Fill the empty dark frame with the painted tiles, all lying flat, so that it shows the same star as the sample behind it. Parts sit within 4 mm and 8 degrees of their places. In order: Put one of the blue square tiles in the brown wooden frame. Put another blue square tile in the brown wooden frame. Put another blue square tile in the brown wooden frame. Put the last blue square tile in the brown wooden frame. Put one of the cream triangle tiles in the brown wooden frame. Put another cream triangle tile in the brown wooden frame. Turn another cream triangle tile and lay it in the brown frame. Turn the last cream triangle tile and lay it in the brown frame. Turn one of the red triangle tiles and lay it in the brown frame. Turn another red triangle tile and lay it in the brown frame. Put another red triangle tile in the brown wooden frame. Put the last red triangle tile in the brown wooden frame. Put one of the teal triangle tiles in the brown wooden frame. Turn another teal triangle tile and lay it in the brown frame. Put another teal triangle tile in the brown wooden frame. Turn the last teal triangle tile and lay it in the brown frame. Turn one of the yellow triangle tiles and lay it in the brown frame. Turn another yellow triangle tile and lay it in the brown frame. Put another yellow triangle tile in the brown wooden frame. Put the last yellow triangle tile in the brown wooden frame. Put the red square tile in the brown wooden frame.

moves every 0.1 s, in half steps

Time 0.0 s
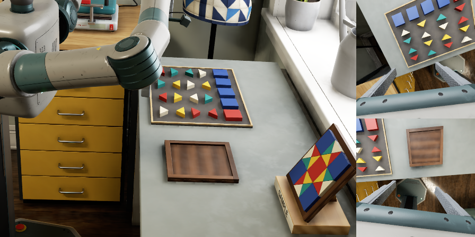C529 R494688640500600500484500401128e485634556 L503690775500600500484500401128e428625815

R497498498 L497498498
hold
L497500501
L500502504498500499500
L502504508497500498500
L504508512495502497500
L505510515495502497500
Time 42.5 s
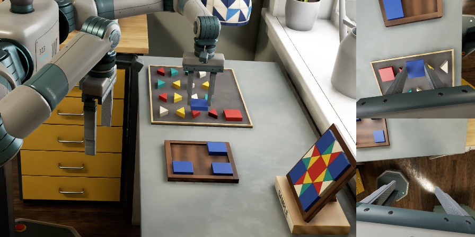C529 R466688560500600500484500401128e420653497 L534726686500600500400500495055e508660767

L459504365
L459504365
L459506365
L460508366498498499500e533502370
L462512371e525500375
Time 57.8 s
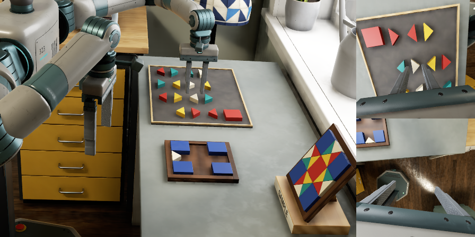C529 R466688560500600500484500401128e420653497 L532732724500600500400500492040e487665796

L498498496
hold
hold
hold
hold
L497512501
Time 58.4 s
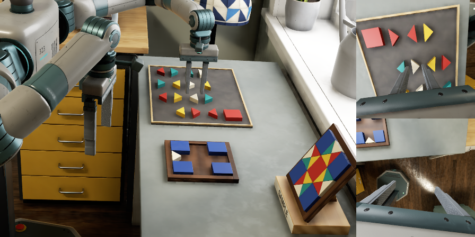C529 R466688560500600500484500401128e420653497 L532732724500600500400500492040e487665796

L497524501
L497530501
L497526501
L497516501
L497508501
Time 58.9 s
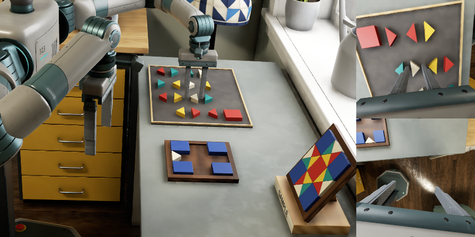C529 R466688560500600500484500401128e420653497 L532737724500600500400500492040e487667796

hold
hold
L498500499500500500481
hold
hold
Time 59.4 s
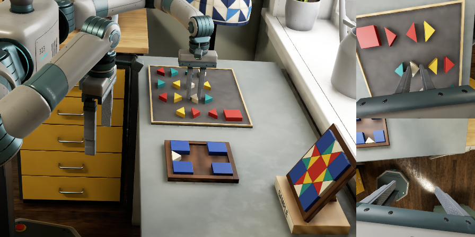C529 R466688560500600500484500401128e420653497 L532738724500600500400500492026e487667796

hold
L499498502
L499488502
L499478497
L502464482
L506456459
L514454427e552472442
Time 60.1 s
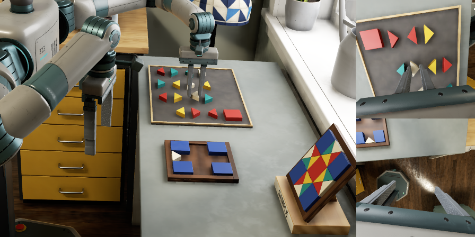C529 R466688560500600500484500401128e420653497 L532734722500600500400500492026e489665794

L519460399
L523468378
L525474367500502500500
L525482363
L523486362
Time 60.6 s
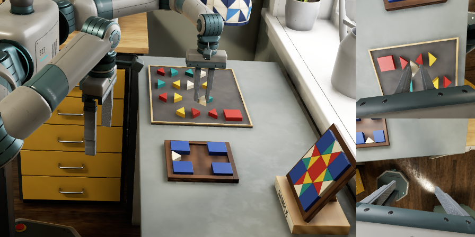C529 R466688560500600500484500401128e420653497 L538727698499600501400499492026e504661775

L523490362e562492379
L524492360e557490373
L526494361e551494367
L526498361e543500369
L525500363e535498367
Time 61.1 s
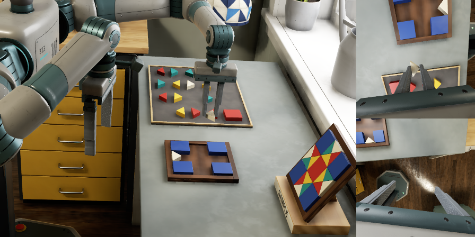C529 R466688560500600500484500401128e420652497 L543726672499600501400499493026e516659749

L525502363
L525504363
L526508366
L524512372499502497500
L523514383
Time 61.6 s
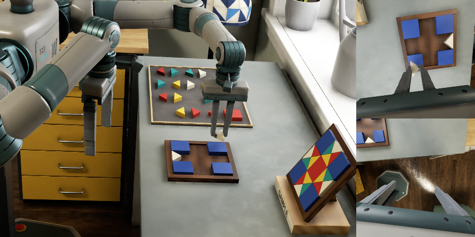C529 R466688560500600500484500401128e420653497 L549727641499600501400499493026e520660720

L518516405
L513518433
L508518460
L505514480e496510476
L502508492498500499500e497504489
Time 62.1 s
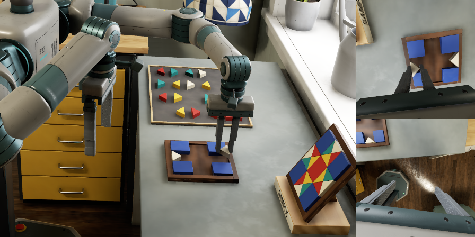C529 R466688560500600500484500401128e420652497 L552731626500600501400500494026e519663705

Le499500490
hold
hold
hold
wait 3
L497498505
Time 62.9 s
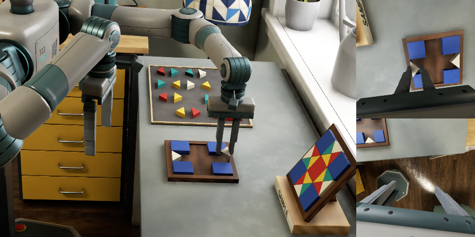C529 R466688560500600500484500401128e420653497 L552732626500600500400500494026e519663704

hold
hold
hold
hold
L499504502
L497510501
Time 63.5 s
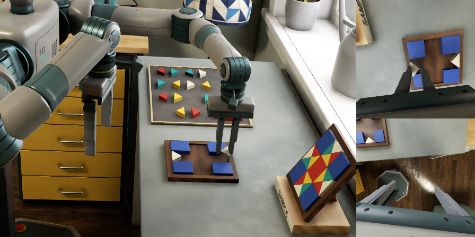C529 R466688560500600500484500401128e420653497 L552732626500600500400500494026e519663705

L497516501
L499518502
L499520502
L501520503
L501516503
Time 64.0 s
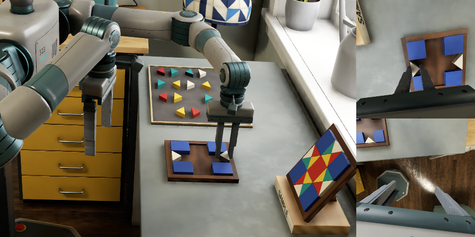C529 R466688560500600500484500401128e420653497 L552736626500600500400500494026e519665705

L502510504
hold
L501500503
hold
hold
L499500502500500500510
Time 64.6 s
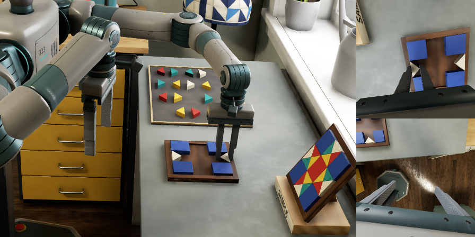C529 R466688560500600500484500401128e420653497 L553737626500600500400500494026e519666705

L499500502500500500507
hold
hold
L498490503
L498482503
